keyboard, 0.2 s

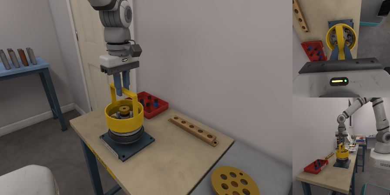R -80 232 481, 0 100 0, -74 0 -67, 17. Base. Camera 1243, -1 47 88, 100 1 0

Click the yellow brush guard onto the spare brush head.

> f3 x7
